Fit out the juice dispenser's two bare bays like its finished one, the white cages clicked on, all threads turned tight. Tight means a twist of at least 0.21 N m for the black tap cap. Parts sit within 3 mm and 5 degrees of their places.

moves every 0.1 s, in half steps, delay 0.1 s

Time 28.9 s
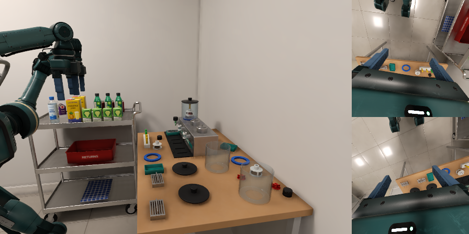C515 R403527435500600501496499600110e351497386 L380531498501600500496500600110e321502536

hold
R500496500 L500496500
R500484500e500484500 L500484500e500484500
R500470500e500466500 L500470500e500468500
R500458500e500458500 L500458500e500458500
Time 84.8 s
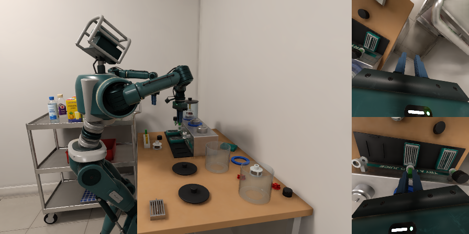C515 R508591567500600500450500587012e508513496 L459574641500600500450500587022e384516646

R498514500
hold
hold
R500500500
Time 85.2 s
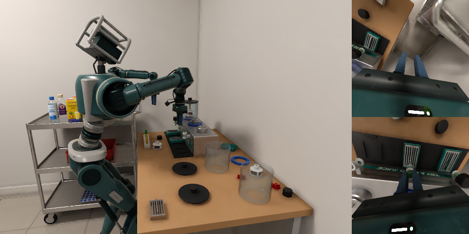C515 R508593567500600500450500587012e508514496 L459574641500600500450500587022e384516646

R500500500500500500518
hold
hold
hold
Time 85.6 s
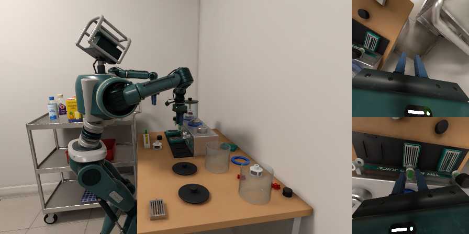C515 R508593567500600500450500587030e508514496 L459574641500600500450500587022e384516646

hold
hold
R500480500
R498460500500500500520e493474495
R481456508
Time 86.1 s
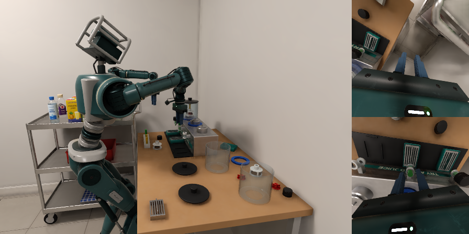C515 R508589567500600500450500587032e508512496 L459574641500600500450500587022e384516646

R460466519
R435484530
R418504536
R416530538
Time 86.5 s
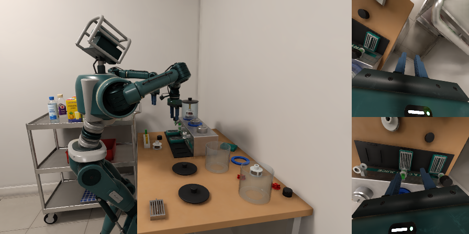C515 R492586574500600500450500587050e504508502 L459574641500600500450500587022e384516646

R422556536
R431574532e475528557
R439582528
R450580522
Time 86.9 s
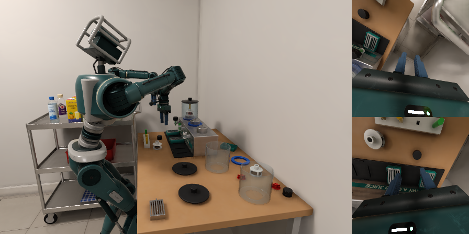C515 R477602581500600499450501587050e498515515 L459574641500600500450500587022e384516646

R464574516
R481558508
R494540503
R500520500
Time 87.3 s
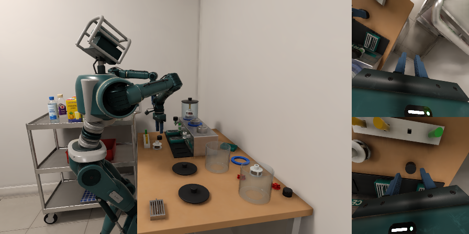C515 R474613583500600500450500587050e496523521 L459574641500600500450500587022e384516646

hold
R500500500
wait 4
R500518500
R500536500
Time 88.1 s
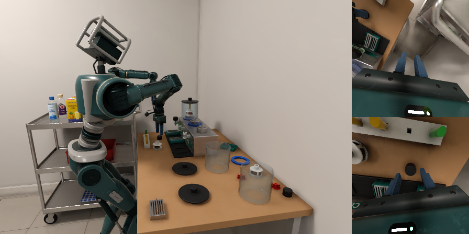C515 R473617583500600500450500587050e496524521 L459574641500600500450500587022e384516646

R500540502
R500532500
R498518500
hold
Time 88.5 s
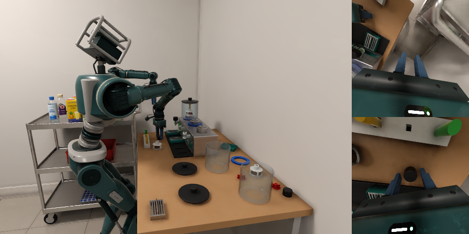C515 R473622583500600500450500587050e495529523 L459574641500600500450500587022e384516646

hold
R500500500502500500470
hold
R502500500
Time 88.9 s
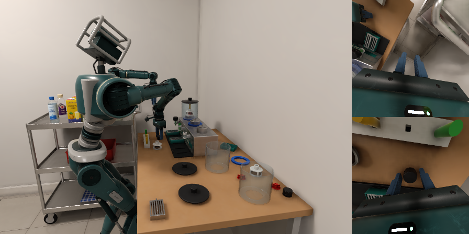C515 R473623583500600501450500587033e495529523 L459574641500600500450500587022e384516646

hold
hold
hold
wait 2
R502482500
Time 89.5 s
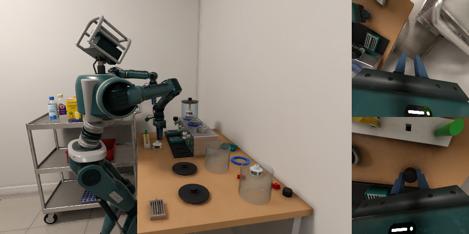C515 R474623583500600500450500587031e495529523 L459574641500600500450500587022e384516646

R506462497498498500500
R517442492498488500500e510460481
R529428486500480500500
R538420483500476500500
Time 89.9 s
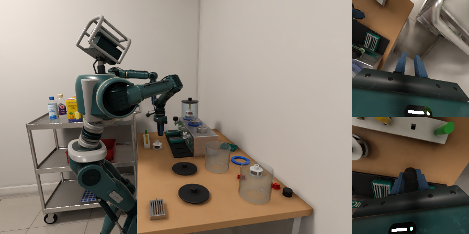C515 R477611581500600500443500582031e498521518 L459574641500600500450500587022e384516646

R542420481500472500500
R548420478500470500500
R553422475498472500500
R559430473498472500500
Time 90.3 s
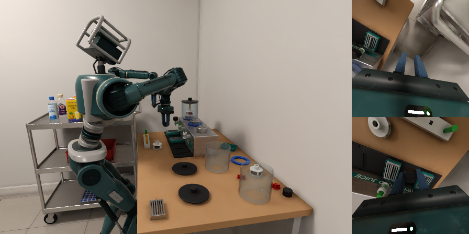C515 R488593576500600500427500568031e503513507 L459574641500600500450500587022e384516646

R565438472500472500500
R569454469500474500500e515482454
R569472469500478500500
R557494475500486500500
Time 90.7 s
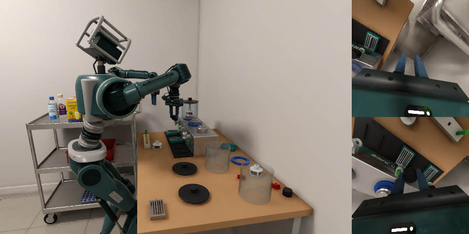C515 R502582570500600500415499553031e506510497 L459574641500600500450500587022e384516646

R540510483
R519522492
R504526498
R500516500500498498500
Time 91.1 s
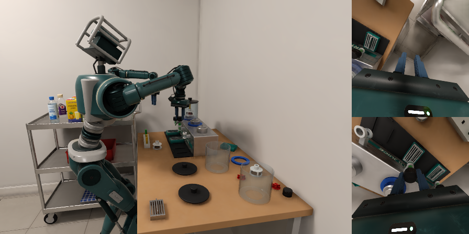C515 R508586567500600500414500551031e508512494 L459574641500600500450500587022e384516646

hold
R500500500500500500500
hold
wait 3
R498514498
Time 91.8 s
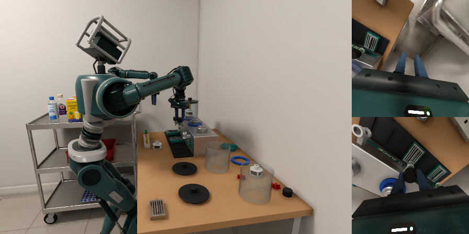C515 R508586567500600500413500550031e508513495 L459574641500600500450500587022e384516646

R498528496
R498530498
R500524500
R500514500
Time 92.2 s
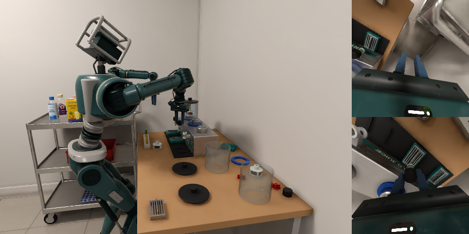C515 R508592567500600500413500550031e509515495 L459574641500600500450500587022e384516646

hold
hold
R500502500500544500500
R498502500500586500500e493484507
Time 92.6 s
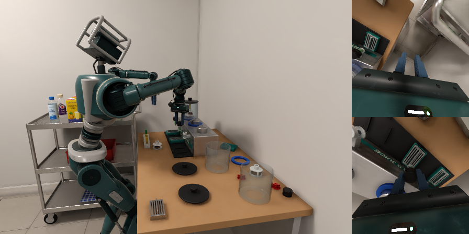C515 R508593567500600500427500569031e509515495 L459574641500600500450500587022e384516646

R498502500500600500500
R500502500500602500500
R500502500500602500500
R500502500500602500500e489480511
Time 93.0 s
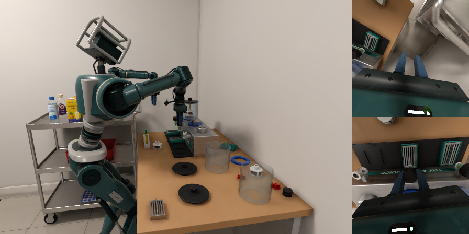C515 R507593567500600500486500599031e507512497 L459574641500600500450500587022e384517646

R500502502500604500500
R500502500500598500500
R500502500500574500500
R500502500500548500500
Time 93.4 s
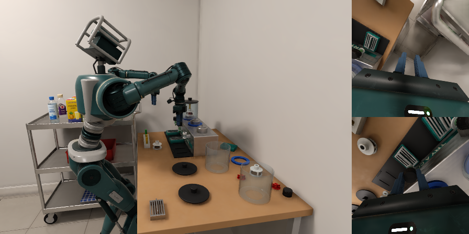C515 R507593567500600500553500585031e505508498 L459574641500600500450500587022e384517646

R500502500500536500500
R500502500500534500500
R500502500500534500500e493490507
R500502500500538500500
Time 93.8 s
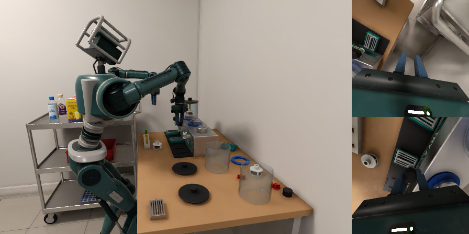C515 R508593567500600500574500568031e504506499 L459574641500600500450500587022e384517646

R500502500500562500500
R502502500500588500500e497496504
R502502500500600500500
R502502500500602500500e502502500
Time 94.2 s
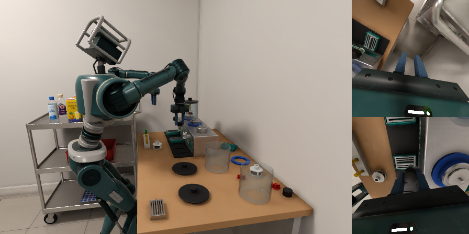C515 R508593567500600501599500514031e503505500 L459574641500600500450500587022e384517646

R502502500500602500500
R502502500500602500500e504506500
R502502500500602500500
R502502498500604500500e502502498
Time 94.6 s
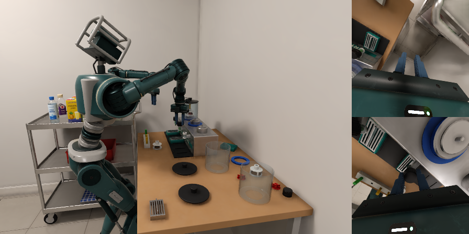C515 R508593567500600501580500440031e503505500 L459574641500600500450500587022e384516646

R502502498500604500500
R502502498500602500500e504506498
R500502498500602500500
R500502498500602500500e502504500
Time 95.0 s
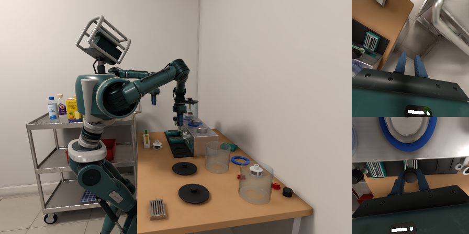C515 R508593567500600501514500401031e503505500 L459574641500600500450500587022e384516646

R500502498500602500500
R500502498500602500500e504504498
R500502498500602500500
R500502498500604500500
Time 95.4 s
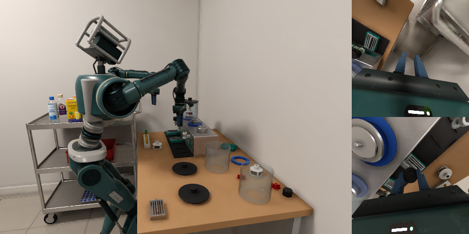C515 R508593567500600500441500420031e503505500 L459573641500600500450500587022e384516646

R500502498500604500500
R500502498500596500500
R500502498500558500500
R500502498500520500500
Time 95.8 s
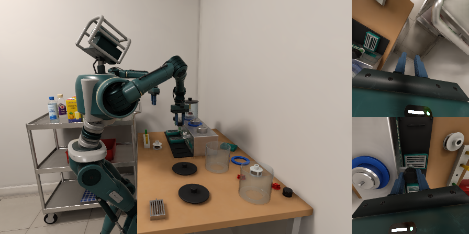C515 R508593567500600500404500471031e500501502 L459574641500600500450500587022e384516646

hold
hold
R500500500500500500500
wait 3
R500500500500496500510
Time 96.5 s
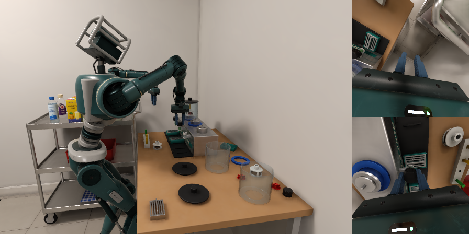C515 R508593567500600500404500473031e500501502 L459574641500600500450500587022e384516646

R500502500500484500500
R500502500500448500500
R500500500500412500500
R500500500500396500500
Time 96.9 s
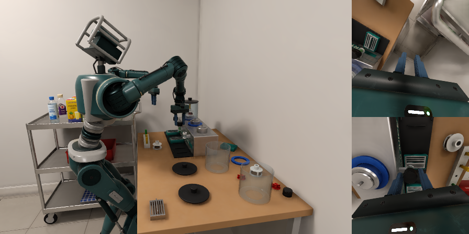C515 R508593567500600500415500448041e502503501 L459574641500600500450500587022e384516646

R500500500500394500500
R500500500500394500500
R500500502502392500500
R500500502502392500500
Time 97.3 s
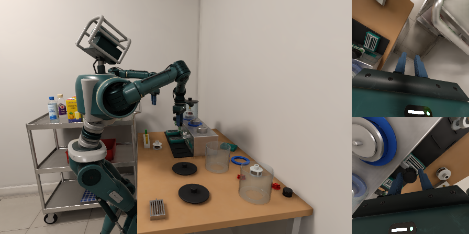C515 R508593567500600500479500402041e506509498 L459574641500600500450500587022e384516646

R500500500500394500500
R500500500500394500500e507514495
R500500500500394500500
R500500500500392498500
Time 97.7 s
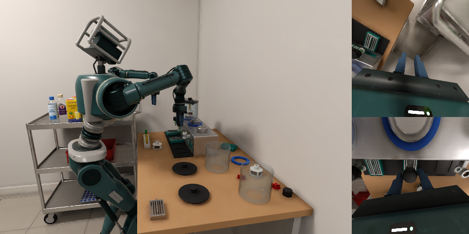C515 R508593567500600500557500418041e508512496 L459573641500600500450500587022e384516646

R500500500500392500500
R500500500500394500500
R500500500502394500500
R498500500500392500500e503510496
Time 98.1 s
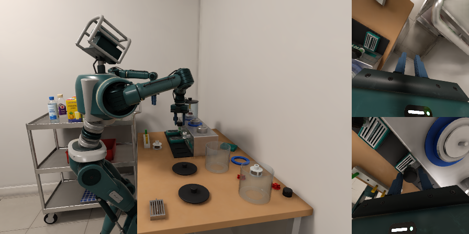C515 R508593567500600501599500486041e509517495 L459574641500600500450500587022e384516646

R500500500500392500500
R500500500500394500500
R500500500500394500500
R500500500500392500500
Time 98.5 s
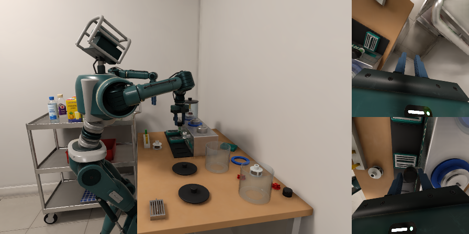C515 R508593567500600501571499570041e510520494 L459574641500600500450500587022e384516646

R500500500500392500500
R500500500500394500500e502506498
R500500500500394500500
R500500502500392500500
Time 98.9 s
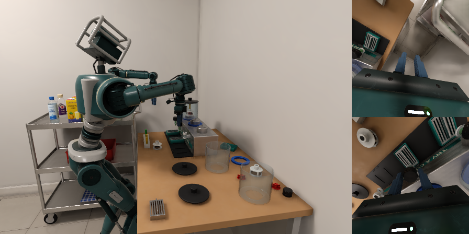C515 R508593567500600501508499600041e511522493 L459573641500600500450500587022e384516646

R500502500500392500500
R500500500500394500500
R500500500500394500500e500502500
R500500500502392500500
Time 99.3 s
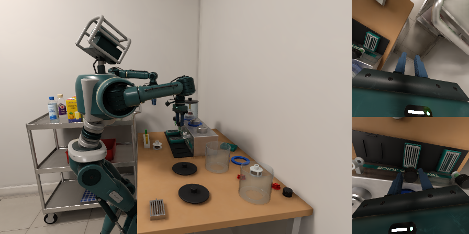C515 R508593567499600500432499574041e511524493 L459574641500600500450500587022e384516646

R500500500500400500479
R500500500500442498500
R500500500500492498500
R500500500500544500500
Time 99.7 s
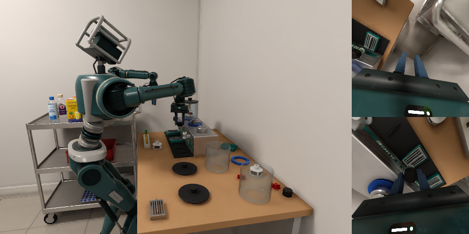C515 R508593567500600500404500526032e511525493 L459574641500600500450500587022e384516646

R500500500500584500500
R500500500500600500500
R500500500500598500500e498488500
R500500500500574500500
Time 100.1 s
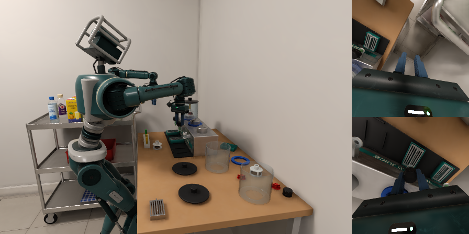C515 R508593567500600500436500577031e511524493 L459574641500600500450500587022e384516646

R500500500500548500500
R500500500500536500500
R500500500500534500500
R500500500500534500500
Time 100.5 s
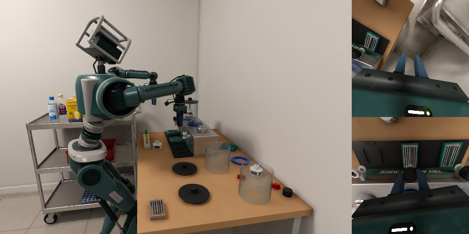C515 R508594567500600501473499596031e511523493 L459574641500600500450500587022e384516646

R500500500500538500500
R500500500500562502500
R500500500500588502500e498488498
R500500500500600500500
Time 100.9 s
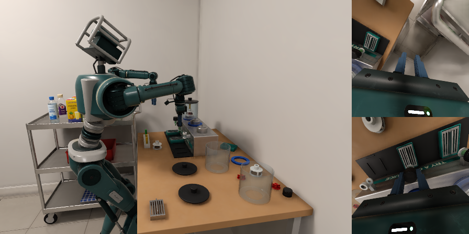C515 R508594567500600501510499599031e511522494 L459574641500600500450500587022e384516646

R500500500500602500500
R500500498500602502500
R500500498500602500500e496486502
R500500498500602500500
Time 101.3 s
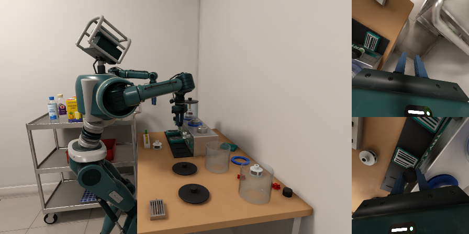C515 R508594567500600501577499564031e510519494 L459574641500600500450500587022e384516646

R500500498500598500500
R500500498500574500500
R500500498500548500500
R500500498500536500500e496488502
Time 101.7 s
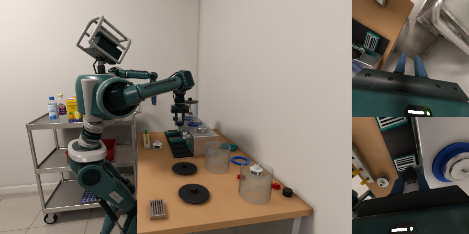C515 R508594567500600501600499506031e509517495 L459574641500600500450500587022e384516646

R500500498500534500500
R500500498500534500500
R500500498500538500500
R500500498500562500500
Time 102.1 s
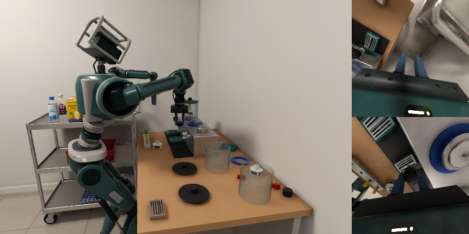C515 R508594567501600501597500475031e509515496 L459574641500600500450500587022e384516646

R500500498500588500500
R500500498500600500500
R500500498500602500500
R500500498500602500500e491480507
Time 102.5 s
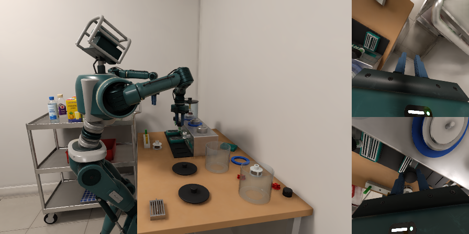C515 R508594567501600500564500423031e508513497 L459574641500600500450500587022e384516646

R500500498500602500500
R500500498500602500500
R500500498500602500500
R500500498500602500500
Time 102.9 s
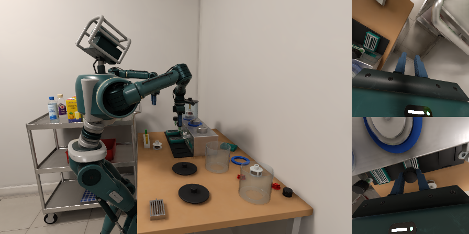C515 R508594567501600500491500400031e506509498 L459574641500600500450500587022e384516646

R500500498500604500500e485476510
R500500498500604500500
R500500498500602500500
R500500498500602500500
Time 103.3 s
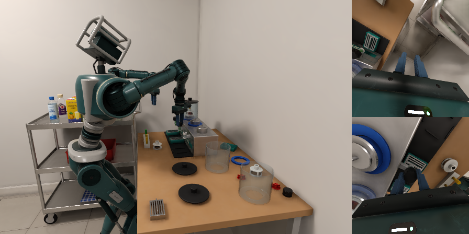C515 R508594567500600500423500436031e502504501 L459574641500600500450500587022e384516646

R500500498500596500500
R500500498500558500500
R502500498500520500500
hold
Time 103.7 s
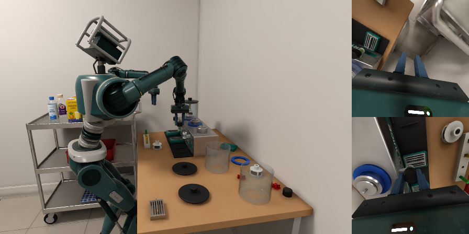C515 R508594567500600500401500485031e500502502 L459574641500600500450500587022e384516646

hold
R500500500
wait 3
R500500498500496500510
R502502498500486500500
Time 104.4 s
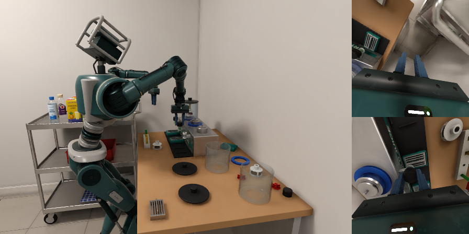C515 R508594567500600500401500486031e500502502 L459574641500600500450500587022e384516646

R500502500500452500500
R500500500500416500500
R500500500500400500500
R500500500502398500500
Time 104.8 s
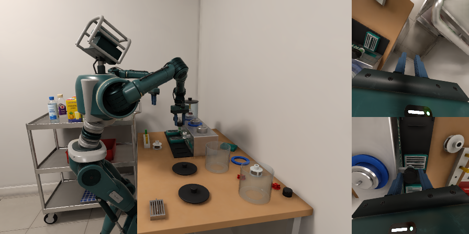C515 R508594567500600500417500444041e503505500 L459574641500600500450500587022e384516646

R500500500502398500500
R500500502500398500500
R500500500500398500500
R500500500500398500500
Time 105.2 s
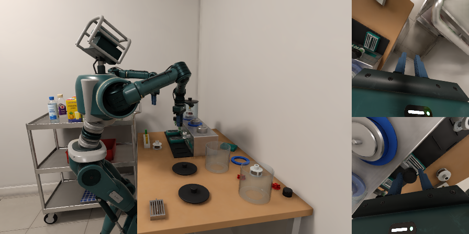C515 R508594567500600500481500402041e506510498 L459574641500600500450500587022e384516646

R500500500500398500500
R500500502500398500500e505512495
R500500500502398500500
R498500500502398500500
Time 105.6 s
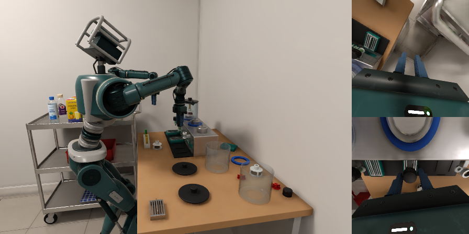C515 R508594567500600500555500417041e508513496 L459574641500600500450500587022e384516646

R500500500500398498500
R500500500500398498500
R500500500500398500500
R500502500500398500500
